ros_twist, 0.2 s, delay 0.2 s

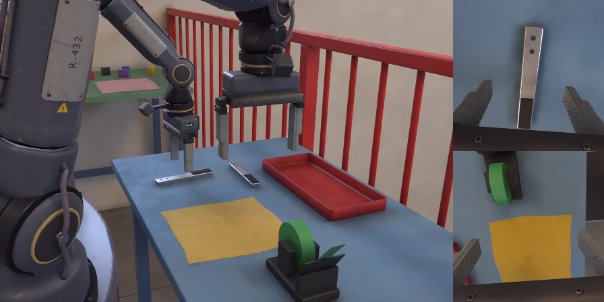R 413 -86 223, 0 0 -100, -100 0 0, 110. L 388 327 54, 0 0 -100, -14 99 0, 80. Base. Camera 117 -747 474, 32 89 -34, 94 -34 0

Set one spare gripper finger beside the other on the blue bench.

right_twist: {linear: {x: 0.000, y: -0.003, z: 0.001}, angular: {x: 0.00, y: 0.00, z: 0.00}}
right_gripper: {position: 0.110}
left_twist: {linear: {x: 0.006, y: -0.001, z: -0.066}, angular: {x: 0.00, y: 0.00, z: 0.00}}
left_gripper: {position: 0.080}
cmd_vel: {linear: {x: 0.000, y: 0.000}, angular: {z: 0.00}}
